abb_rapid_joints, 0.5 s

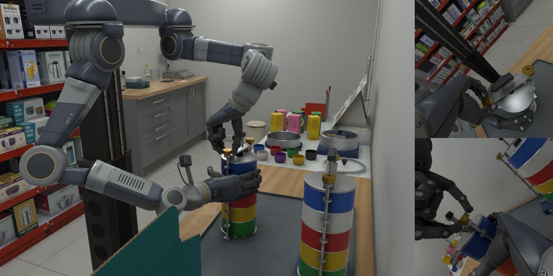R joints 103 30 -134 85 144 -43 -39, 369 -26 205, -12 99 0, 99 12 0, 96, tips 15 -24 117, 21 117 118, 4 117 118, -12 118 115, -29 114 95. L joints -11 82 -88 59 110 -107 -122, 367 -74 285, 5 -1 -100, 96 -27 5, 23, tips 17 -28 124, 24 -68 125, 6 -65 125, -10 -42 60, -22 -41 54. Torso joints 783. Base. Camera 660 -882 575, -38 88 -29, 92 39 -2
T_ROB_R: MoveAbsJ [102.9,30.5,-133.7,85.0,144.5,-42.7,-38.6], vmax, fine, tool0;
T_ROB_R: g_MoveTo 96.0;
T_ROB_R: Set_thumb [15.0,-23.7,117.3];
T_ROB_R: Set_index [20.9,117.1,117.9];
T_ROB_R: Set_middle [4.0,117.2,118.4];
T_ROB_R: Set_ring [-12.2,117.6,115.0];
T_ROB_R: Set_little [-28.6,114.4,94.8];
T_ROB_L: MoveAbsJ [-10.8,81.7,-88.1,59.3,110.2,-106.7,-122.3], vmax, fine, tool0;
T_ROB_L: g_MoveTo 23.3;
T_ROB_L: Set_thumb [16.7,-27.8,124.0];
T_ROB_L: Set_index [23.7,-67.6,125.4];
T_ROB_L: Set_middle [6.1,-64.6,124.8];
T_ROB_L: Set_ring [-10.1,-41.7,59.5];
T_ROB_L: Set_little [-22.1,-40.7,54.1];
Set_torso [782.9];
Set_base [0.0,0.0,0.0];

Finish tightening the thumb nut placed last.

T_ROB_R: MoveAbsJ [103.0,30.7,-133.8,85.4,144.5,-42.5,-38.4], vmax, fine, tool0;
T_ROB_R: Set_thumb [15.5,-23.5,116.9];
T_ROB_R: Set_index [20.9,117.0,118.0];
T_ROB_R: Set_middle [3.9,117.6,118.8];
T_ROB_R: Set_ring [-12.3,117.7,114.8];
T_ROB_R: Set_little [-28.6,114.5,94.9];
T_ROB_L: MoveAbsJ [4.9,80.4,-85.9,75.3,112.4,-85.0,-80.0], vmax, fine, tool0;
T_ROB_L: g_MoveTo 28.3;
T_ROB_L: Set_thumb [15.7,-25.7,124.0];
T_ROB_L: Set_index [23.7,-68.6,125.4];
T_ROB_L: Set_middle [6.2,-68.8,124.8];
T_ROB_L: Set_ring [-10.1,-39.7,63.9];
T_ROB_L: Set_little [-21.1,-39.7,58.3];
Set_torso [781.0];
Set_base [0.1,-0.1,0.0];
